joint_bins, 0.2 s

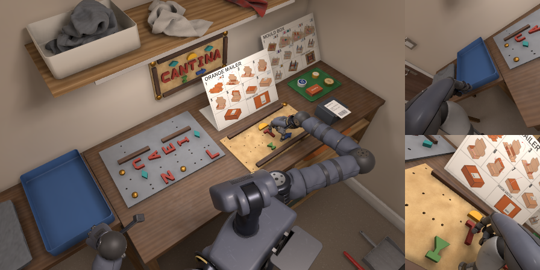R joints 78 127 -89 112 96 -42 -3, 288 -607 41, 0 0 -100, 98 -22 0, 40, tips 15 9 124, 15 84 125, 7 44 73, -10 40 63, -21 38 57. L joints 116 82 -68 135 97 -99 53, 360 301 253, 0 0 -100, -100 0 0, 96, tips 15 12 123, 21 -106 124, 4 -106 125, -13 -107 122, -28 -104 102. Torso joints 572. Base. Camera -139 368 1246, 45 -46 -76, -74 -67 -3

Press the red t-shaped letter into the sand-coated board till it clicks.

128 125 121 125 127 134 127 108 128 128 128 128 128 128 128 128 129 128 128 129 128 128 128 128 126 128 128 128 127 130 255 128 128 128 128 128 128 128 128 128 128 128 128 128 128 128 128 128 128 128
